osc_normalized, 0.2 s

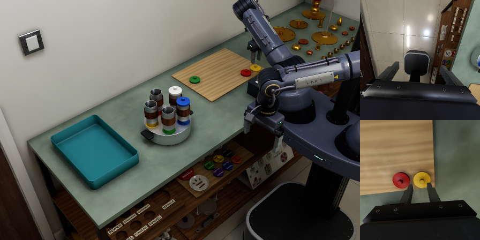R -235 -594 874, 0 0 -100, -100 3 0, 37. L 444 -33 1129, 0 0 -100, 0 -100 0, 110. Base. Camera 1230 483 2011, -49 -57 -66, -75 66 -2

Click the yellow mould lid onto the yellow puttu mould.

[-0.023, 0.001, -0.011, 0.000, 0.000, 0.000, 0.33, -0.002, 0.001, 0.001, 0.000, 0.000, 0.000, -1.00, 0.000, 0.000, 0.000]
